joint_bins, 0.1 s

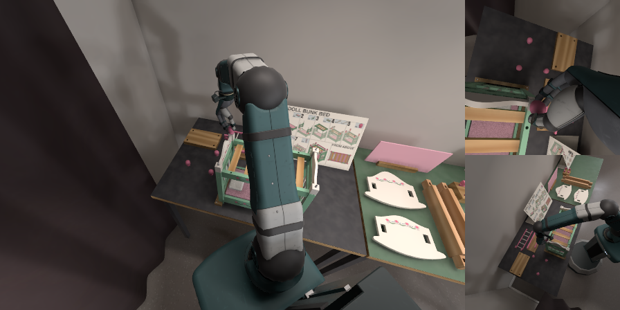R joints 14 34 82 65 -31, 563 -130 339, -58 -18 -80, 76 23 -60, 24, tips 15 27 124, 21 64 125, 4 66 125. Torso joints 727. Base. Camera 9 139 895, 57 -29 -77, -45 -89 0

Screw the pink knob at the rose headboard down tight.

131 127 130 127 169 24 128 128 128 128 128 128 128 128 128 128 128 128 128
